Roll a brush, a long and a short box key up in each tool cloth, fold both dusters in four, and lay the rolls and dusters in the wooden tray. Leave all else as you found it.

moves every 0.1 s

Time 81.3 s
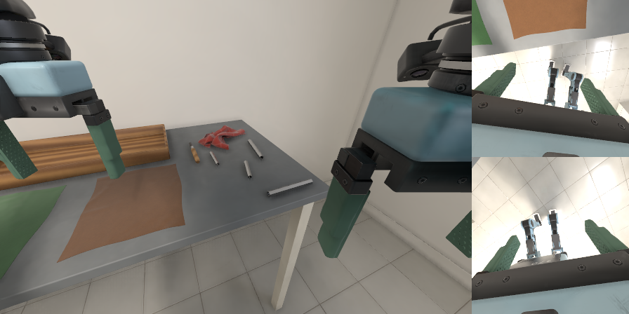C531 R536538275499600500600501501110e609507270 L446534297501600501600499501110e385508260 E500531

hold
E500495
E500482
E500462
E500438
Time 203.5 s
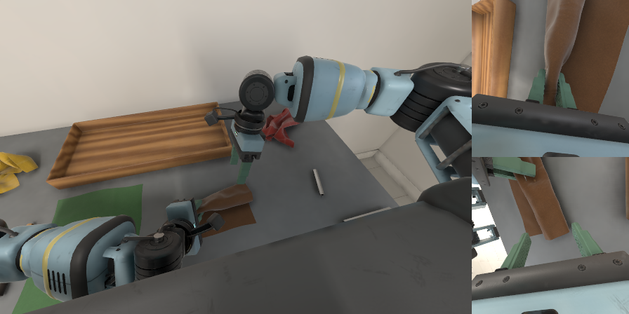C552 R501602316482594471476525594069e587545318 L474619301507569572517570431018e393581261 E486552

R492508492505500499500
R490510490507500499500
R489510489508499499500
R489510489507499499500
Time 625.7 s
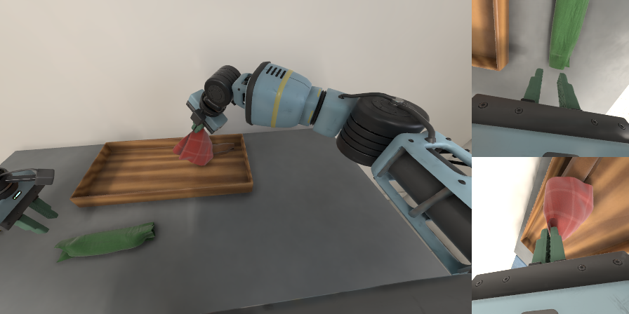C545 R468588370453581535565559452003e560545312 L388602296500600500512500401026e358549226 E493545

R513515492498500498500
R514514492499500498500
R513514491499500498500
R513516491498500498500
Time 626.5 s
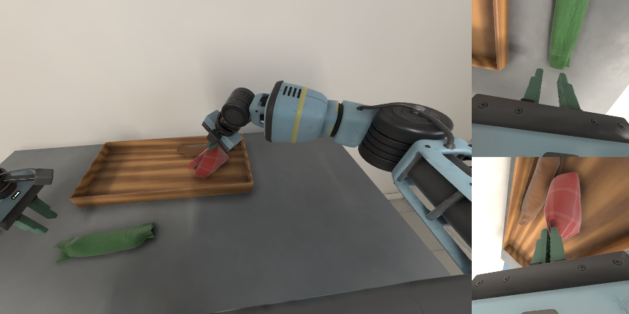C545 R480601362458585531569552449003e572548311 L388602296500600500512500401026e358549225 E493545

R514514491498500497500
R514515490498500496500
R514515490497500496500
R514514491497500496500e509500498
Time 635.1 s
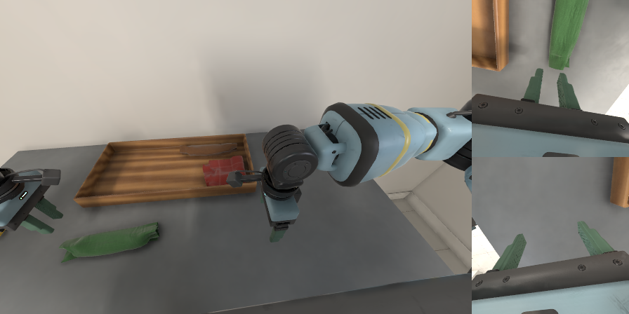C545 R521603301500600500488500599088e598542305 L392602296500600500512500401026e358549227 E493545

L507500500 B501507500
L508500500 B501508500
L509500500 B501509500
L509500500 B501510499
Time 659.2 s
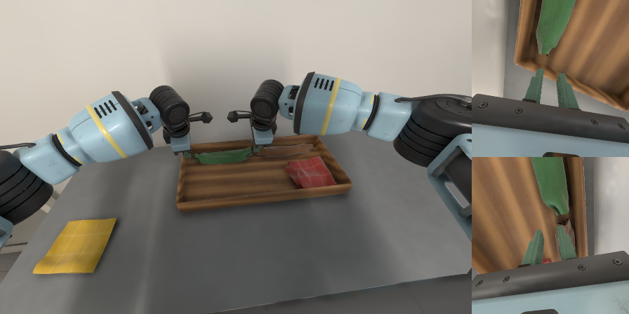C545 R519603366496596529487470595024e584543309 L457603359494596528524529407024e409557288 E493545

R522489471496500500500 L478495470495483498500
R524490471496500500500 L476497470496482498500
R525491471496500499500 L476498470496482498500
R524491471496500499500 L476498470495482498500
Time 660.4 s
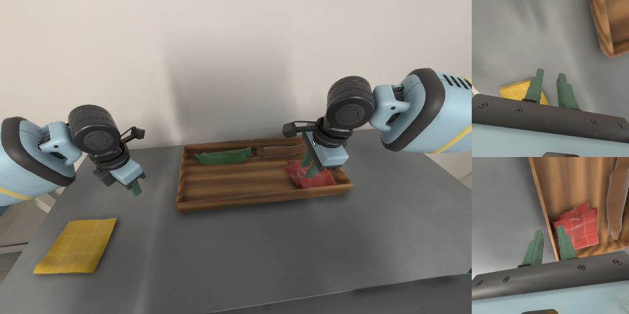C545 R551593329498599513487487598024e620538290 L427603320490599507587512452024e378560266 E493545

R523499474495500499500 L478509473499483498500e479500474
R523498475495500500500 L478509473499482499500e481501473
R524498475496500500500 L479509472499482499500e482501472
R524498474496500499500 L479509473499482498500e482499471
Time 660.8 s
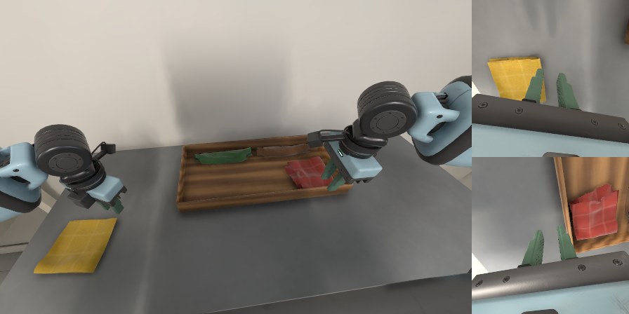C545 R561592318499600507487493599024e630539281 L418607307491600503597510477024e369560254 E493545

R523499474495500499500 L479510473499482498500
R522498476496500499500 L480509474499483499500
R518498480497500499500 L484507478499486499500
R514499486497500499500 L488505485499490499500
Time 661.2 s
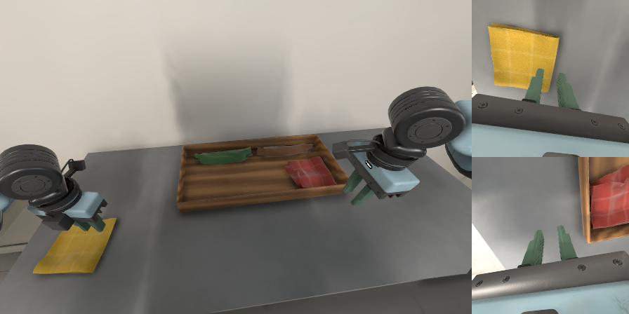C545 R570591308500600501487499599024e637540271 L410610297492600501600508500024e363559241 E493545

R507500493498500500500 L494503492499495499500
L498501498
R500500500
hold
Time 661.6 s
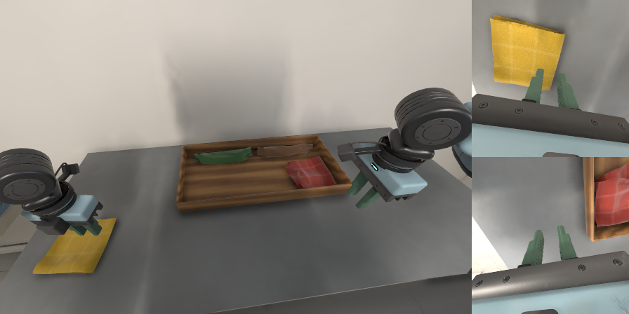C545 R571591307500600500487500599024e638540268 L409611295493600500600507503024e362558238 E493545

L500500500500500500520
L500503500
L499507500500500501500
L498512500
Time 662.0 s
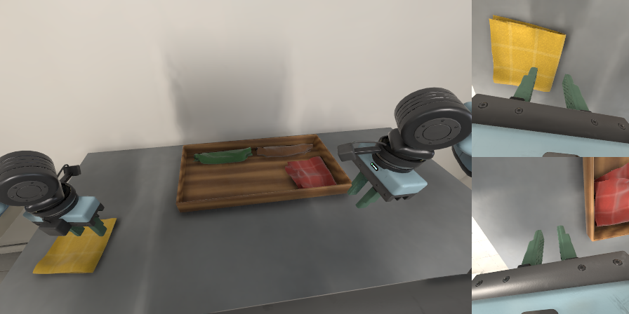C545 R571591307500600500487500599024e638540269 L409613296492600500600508503044e362559238 E493545

L498515499500500501500
L498516499
L499516499
L500516500500500501500
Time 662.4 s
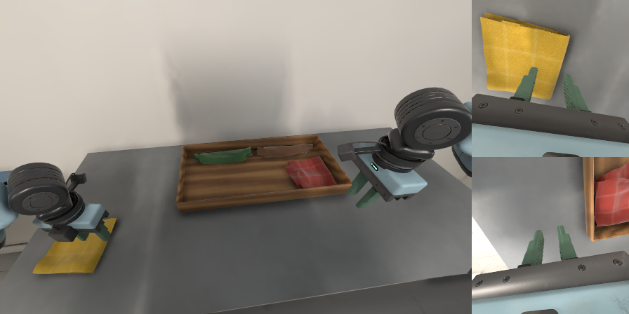C545 R571591307500600500487500599024e638540269 L408620295491600500600509503044e362561238 E493545

L500515500
L500513500
L500509500
L500505500
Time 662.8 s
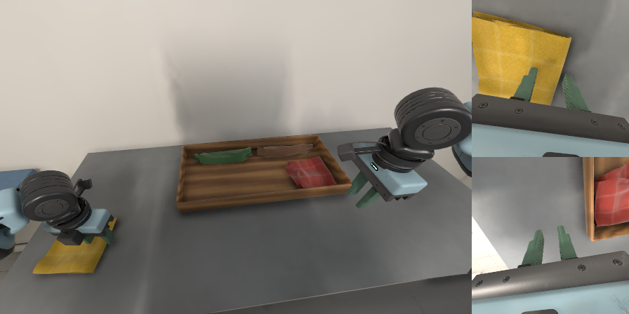C545 R571591307500600500487500599024e638540269 L408625295491600500600509503044e363563238 E493545

hold
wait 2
L500500500
L500502500
L500503500
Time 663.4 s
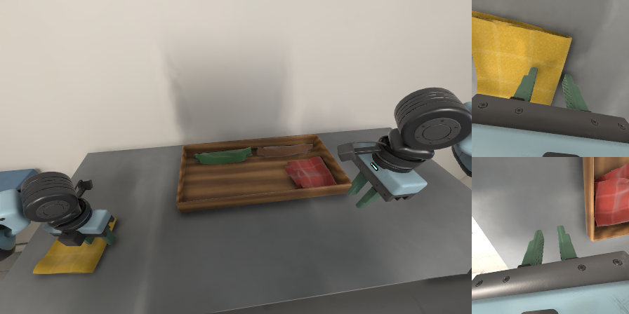C545 R571591307500600500487500599024e638540269 L408626295491600500600509503044e363563238 E493545

L500504500
L499504500
L499503500
L499504500
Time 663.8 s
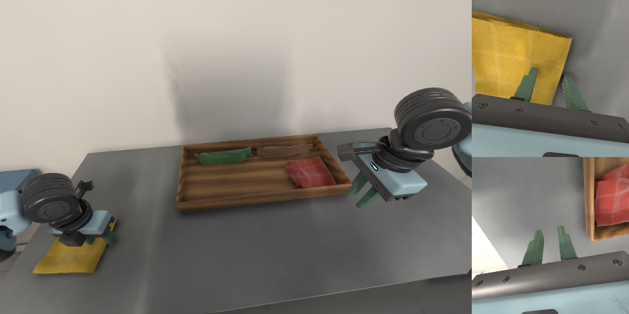C545 R571591307500600500487500599024e638540269 L408626295491600500600509503043e363564238 E493545

hold
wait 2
L498503500500500501496
L496503500
L494503500500500501496
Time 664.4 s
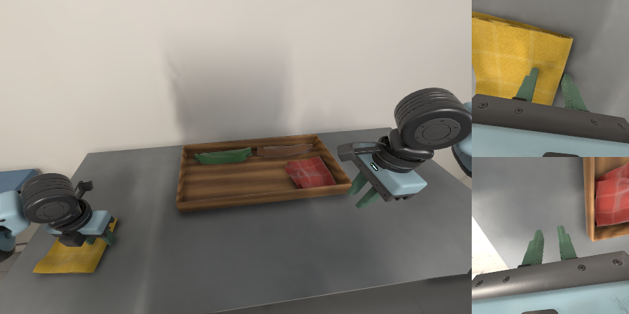C545 R571591307500600500487500599024e638540269 L408626295492600500600508503040e362564238 E493545

L493503500
L492503500500499501496
L492503500
L493503499500500501496
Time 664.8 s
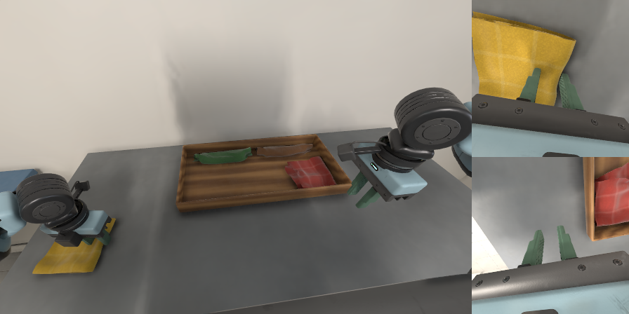C545 R571591307500600500487500599024e638540269 L406627295492600500600508503033e362563236 E493545

L492503499
L493503499499500501496
L493503500
L495503500500500500496
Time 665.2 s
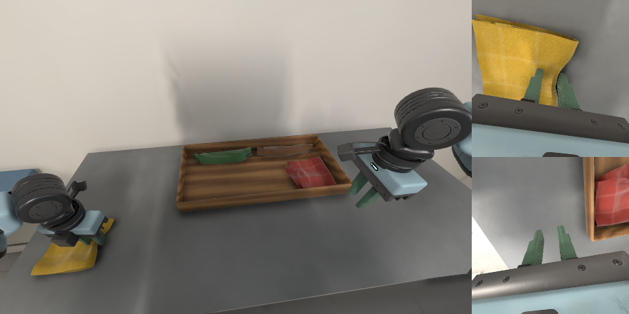C545 R571591307500600500487500599024e638540269 L403627295491600500600509503026e362563235 E493545

hold
L499503499500500500496
hold
L500504499499500500496
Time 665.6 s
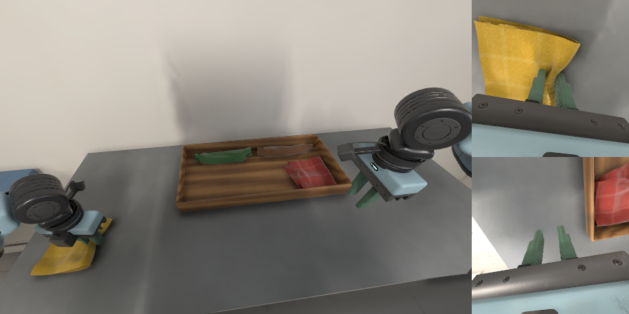C545 R571591307500600500487500599024e638540269 L403627295491600501600509503018e361562235 E493545

hold
L500503499500500500496
hold
L500504500499500500497
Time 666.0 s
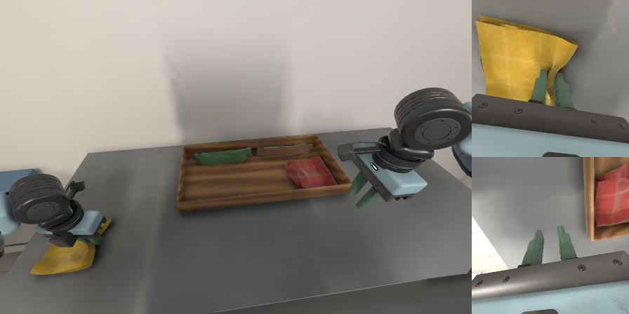C545 R571591307500600500487500599024e638540269 L403626295491600501600509503013e361562235 E493545

hold
L500504499500500499497
L500504499500500499500
L500504499499500500497
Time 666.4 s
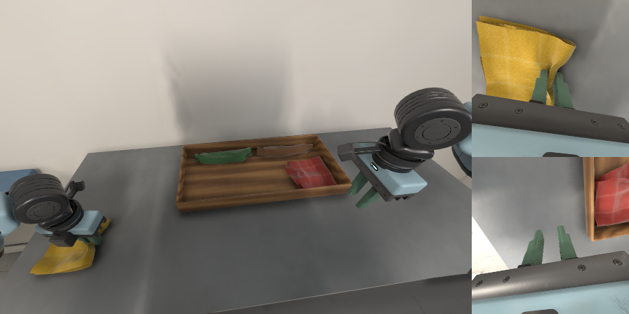C545 R571591307500600500487500599024e638540269 L403626295491600501600509503012e361562235 E493545

hold
hold
L500504499500500499500
L500498500500500500500
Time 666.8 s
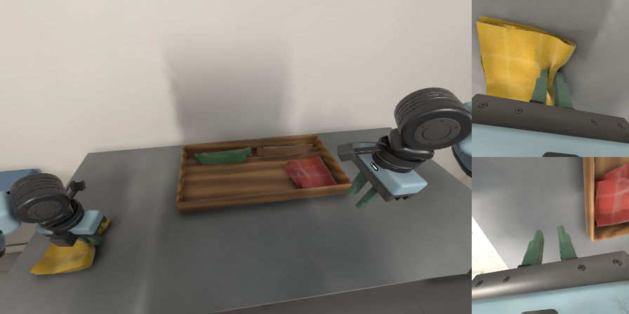C545 R571591307500600500487500599024e638540269 L403626295491600500599509504011e361562235 E493545

L500494500
L501488500500500499497
L502480500
L502474502499500499500
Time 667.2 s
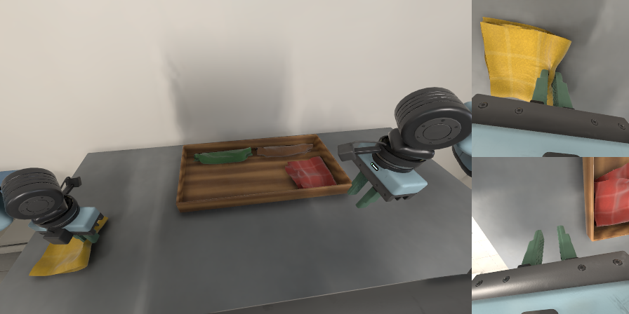C545 R571591307500600500487500599024e638540269 L403621295491600500600509504010e361561235 E493545

L503474503
L504474505
L505475506500499500500
L506475507
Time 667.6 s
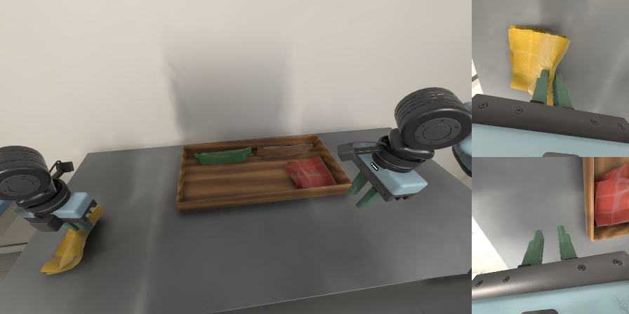C545 R571591307500600500487500599024e638540269 L405609297492600499600508504010e362558237 E493545

L507475507500499500500
L508477508
L510479511500499500500
L512481513
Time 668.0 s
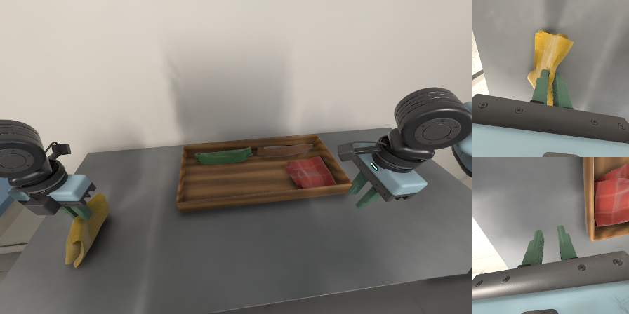C545 R571591307500600500487500599024e638540269 L409599301492600500600508505010e364557244 E493545

L514484515500499500500
L516488517e511495523
L517490518500499500500e512489524
L518491518e512486523
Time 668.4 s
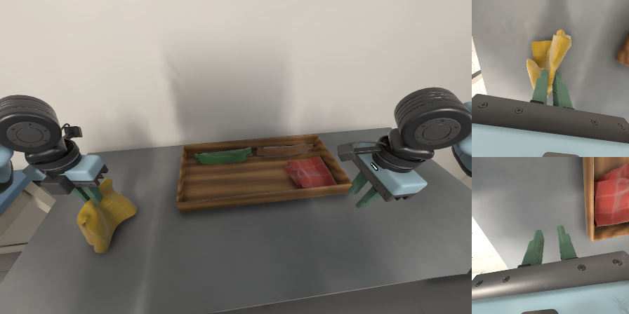C545 R571591307500600500487500599024e638540269 L415593308492600499599508507010e368554254 E493545

L518492517500499500500e513486522
L518492518e514489521
L518491518500499500500e515490521
L518492518e515487520
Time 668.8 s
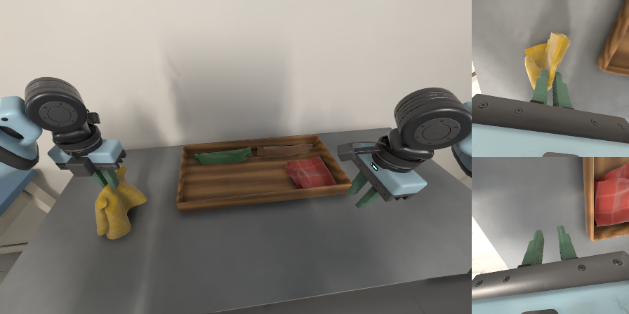C545 R571591307500600500487500599024e638540269 L423589316492600499599508508010e374549264 E493545

L517491518e516487519
L515491515501499500500
L512495511
L507497508
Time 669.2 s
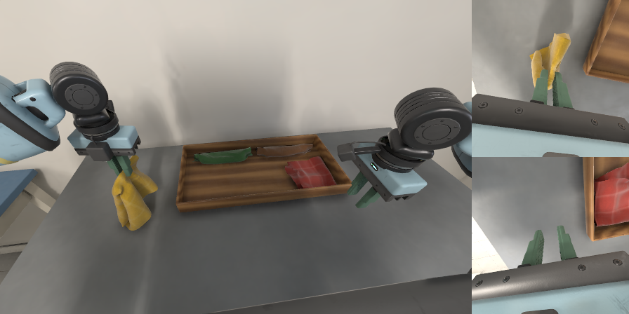C545 R571591307500600500487500599024e638540269 L430586323492600499599508509010e380546270 E493545

L503498504
hold
hold
hold
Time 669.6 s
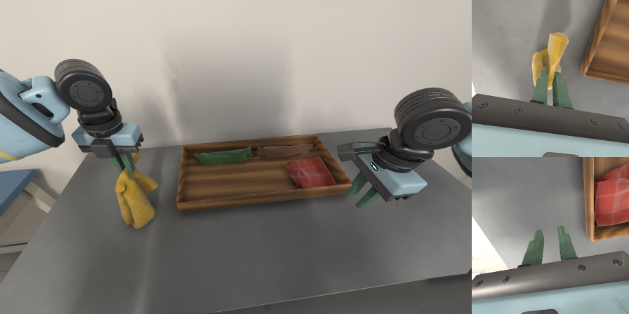C545 R571591307500600500487500599024e638540269 L430586324492600499599508509010e381545271 E493545

hold
hold
hold
hold
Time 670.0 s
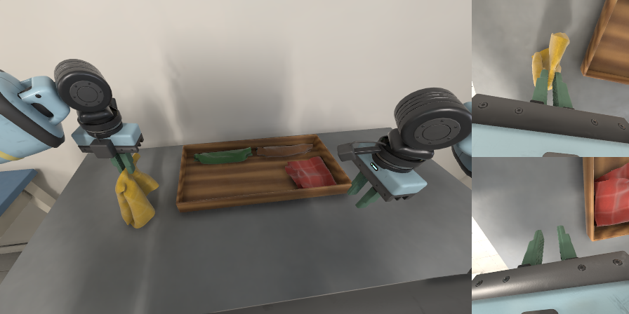C545 R571591307500600500487500599024e638540269 L430586324492600499599508509010e381545271 E493545

hold
hold
hold
hold
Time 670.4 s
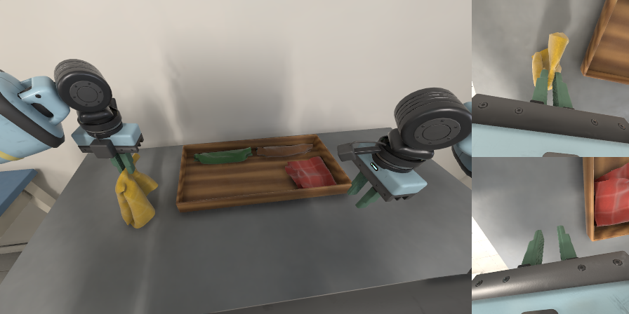C545 R571591307500600500487500599024e638540269 L430586324492600499599508509010e381545271 E493545

L501499504
L502498509e506492506
L504498515499499501500e510486509
L505497519e513490511
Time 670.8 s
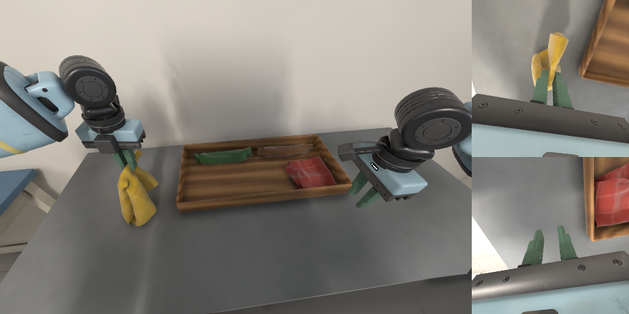C545 R571591307500600500487500599024e638540269 L431585328492600499599508510010e384542274 E493545

L505496521500499500500e514495511
L506497521501498500500
L508498519
L511500518500499501500
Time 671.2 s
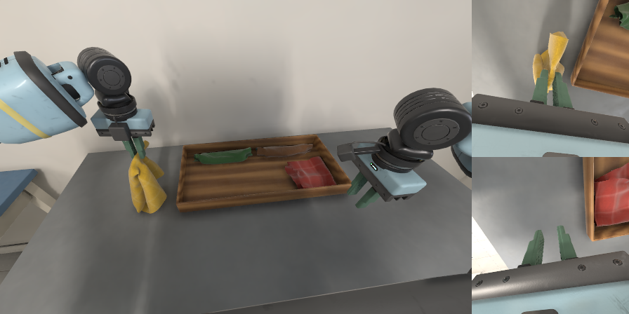C545 R571591307500600500487500599024e638540269 L434584337492600499599508512010e390541279 E493545

L514501515
L517503511
L519504507
L520505505
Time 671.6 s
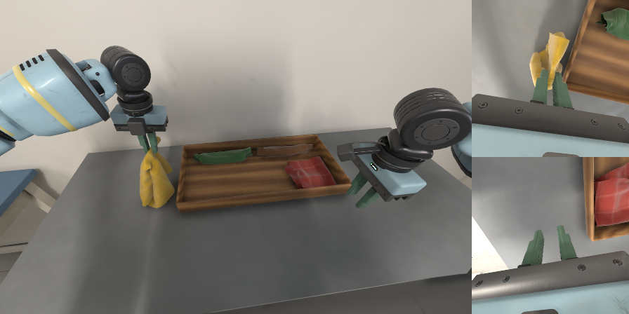C545 R571591307500600500487500599024e638540269 L441585342491600498599509512010e398541284 E493545

L520506504501500501500
L520506503
L520506502
L520506502
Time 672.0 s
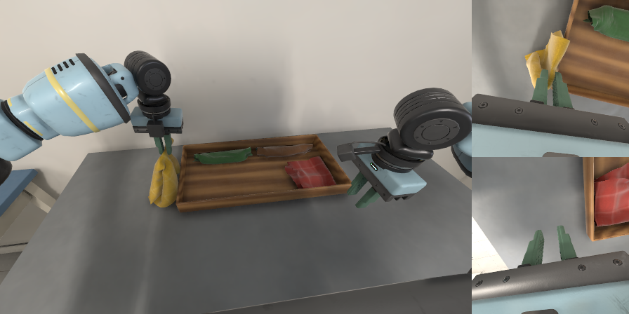C545 R571591307500600500487500599024e638540269 L450587344490599499599510513010e405543288 E493545

L520507503e515500507
L520508503e517500508
L520509502500500501500e516502506
L519509502
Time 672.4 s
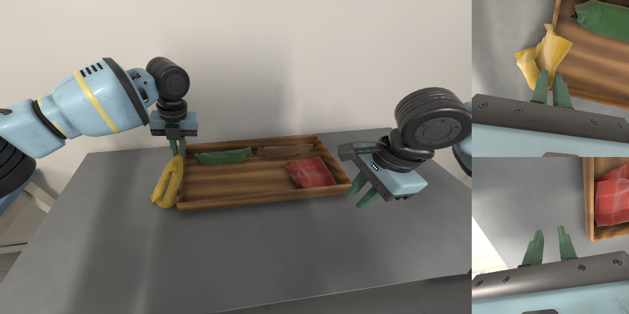C545 R571591307500600500487500599024e638540268 L459591345489599499599511513010e412543290 E493545

L518511502501500501500
L518512502
L518512501501500501500
L518512501
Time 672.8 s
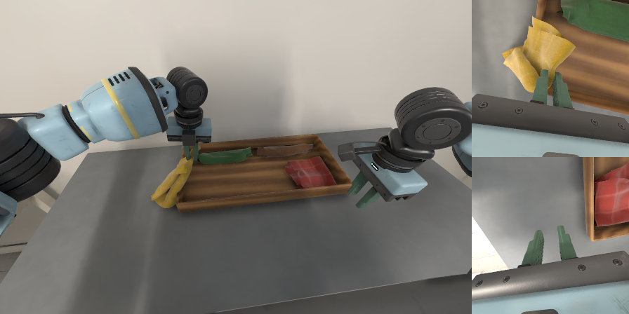C545 R571591307500600500487500599024e638540269 L467596346488599500598512513010e418545293 E493545

L517512501501500501500
L517512502
L518511502
L518512501501500501500
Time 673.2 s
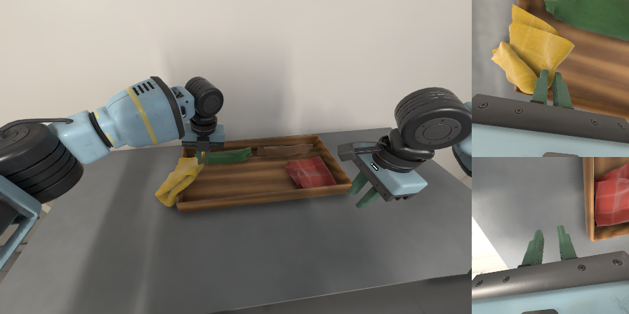C545 R571591307500600500487500599024e638540269 L474601346487599500598513513010e426548294 E493545

L517512501
L517512502501501501500
L517512502502501500500
L517513501502500500500
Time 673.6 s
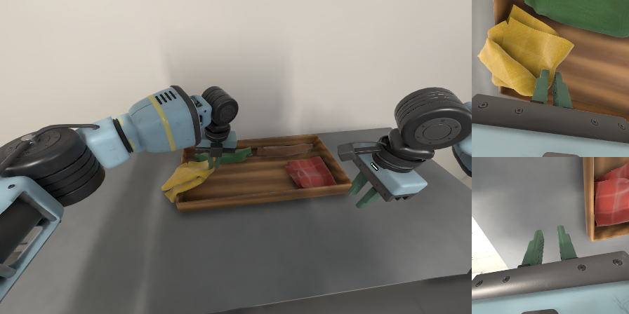C545 R571591307500600500487500599024e638540269 L482606347485599502598514512010e433551295 E493545

L517513501502500500500e516503501
L517513501502500500500
L517512502502500500500
L518513501502501500500
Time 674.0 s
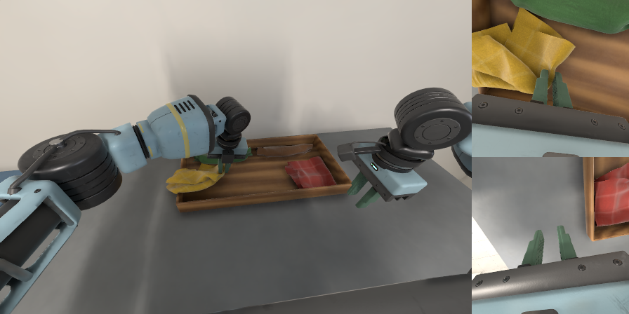C545 R571591307500600500487500599024e638540269 L489612348485599505598514513010e440553295 E493545

L518512502502501500500
L518512502502500499500
L519511502503500498500
L518510502503500498500
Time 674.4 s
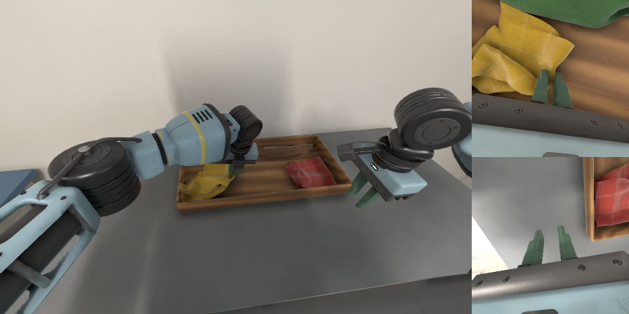C545 R571591307500600500487500599024e638540269 L498618349486599509598513513010e447556294 E493545

L515508501
L511505501501500499500
L506502501
hold
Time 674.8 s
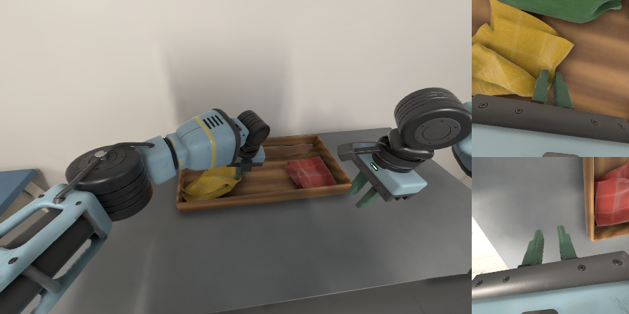C545 R571591307500600500487500599024e638540269 L502620350488599510599511513010e452558294 E493545

hold
L496493499
L491485497499500499500
L486475495498500498500
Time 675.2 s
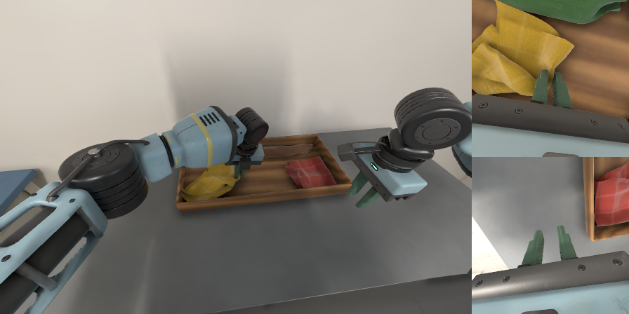C545 R571591307500600500487500599024e638540269 L501617349488599510599510513010e448556294 E493545

L483470493497500498500
L481467492
L482467492500500499500
L482467490502500499500
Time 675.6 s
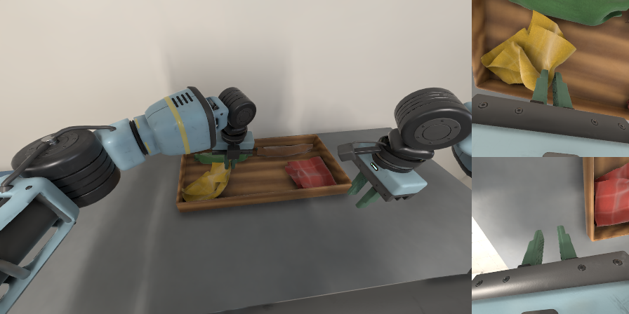C545 R571591307500600500487500599024e638540268 L493603345491599508599508513010e437551295 E493545

L482468489503500500500
L482467490504501501500
L482468489505501500500e474481496
L482468489505500500500
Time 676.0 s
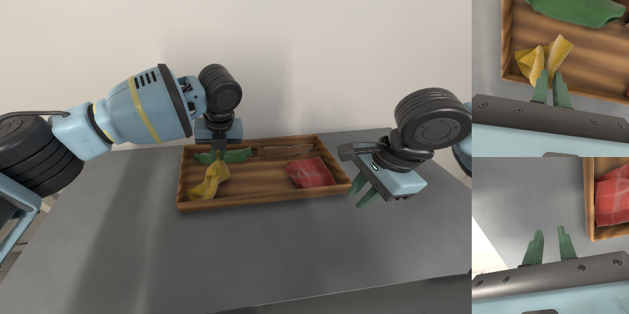C545 R571591307500600500487500599024e638540269 L485588341491598515599507512010e424544294 E493545

L481469487504500500500
L481472483503500500500
L481474479502500500500
L481478475501500501500e474478489
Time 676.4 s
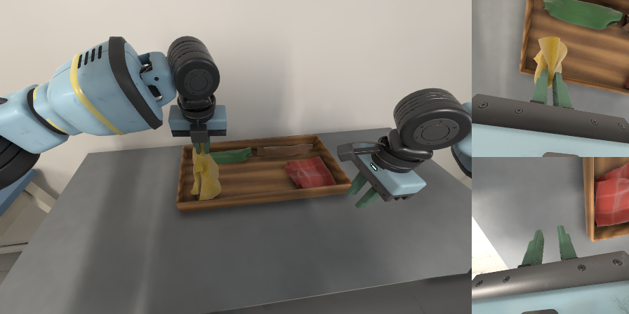C545 R571591307500600500487500599024e638541269 L477576333491597521599506513010e413538291 E493545

L481481473501500501500e473476487
L480482471501500500500e475480486
L481484470501500500500e476479484
L482487469e478482484
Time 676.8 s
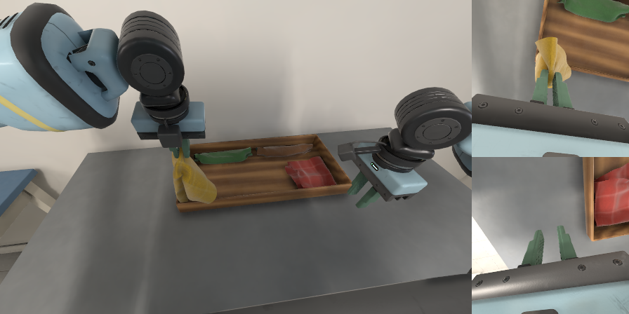C545 R571591307500600500487500599024e638540269 L469568320491597523599506513010e402527284 E493545

L484493467499500500500e479491486
L487502465496500500500
L490511464493499501500
L492515464493499501500
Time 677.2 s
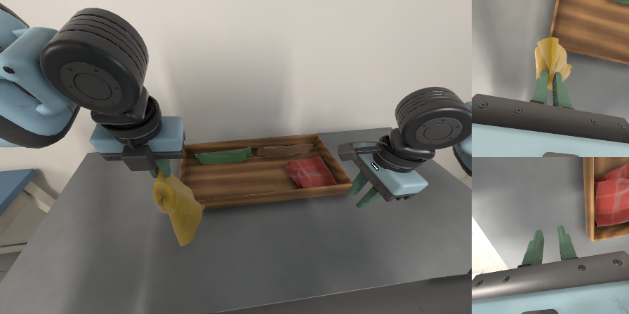C545 R571590307500600500487500599024e638540268 L463568305490598519599507513010e394526279 E493545

L494517465493500500500
L495515471494500500500
L497511480495500500500
L499505490
